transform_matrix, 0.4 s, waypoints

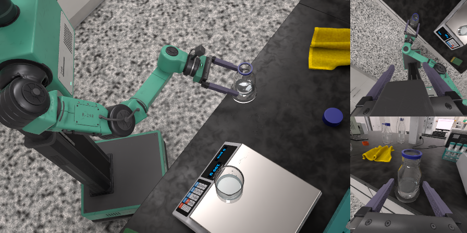R 579 -18 916, 87 -33 -37, -35 -94 0, 80. L 389 40 1322, 0 0 -100, 0 -100 0, 80. Camera 446 -608 1851, -7 47 -88, 98 -12 -15
right matrix: 0.348 -0.354 0.868 0.579 -0.134 -0.935 -0.328 -0.018 0.928 -0.002 -0.373 0.916; gripper: 0.080
left matrix: 1.000 0.001 -0.003 0.389 0.001 -1.000 -0.001 0.040 -0.003 0.001 -1.000 1.322; gripper: 0.080

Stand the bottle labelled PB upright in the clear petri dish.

right matrix: 0.345 -0.357 0.868 0.521 -0.133 -0.934 -0.331 0.004 0.929 -0.001 -0.370 0.941
left matrix: 1.000 0.002 -0.001 0.389 0.002 -1.000 0.000 0.041 -0.001 0.000 -1.000 1.322
